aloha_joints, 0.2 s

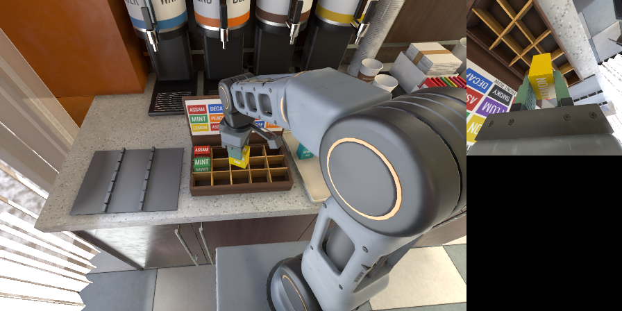R joints -20 3 119 -1 58 -43, 397 119 164, 0 -1 -100, -89 46 -1, 32. Torso joints 496. Base. Head -4 53. Camera 14 161 646, 60 -4 -80, -7 -100 0
[-0.346, 0.053, 2.079, -0.011, 1.008, -0.746, 0.34, 0.496, 0.000, 0.000, 0.000, -0.071, 0.925]

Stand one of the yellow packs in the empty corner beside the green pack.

[-0.508, 0.121, 2.004, 0.003, 1.019, -0.896, 0.32, 0.496, 0.000, 0.000, 0.000, -0.072, 0.924]
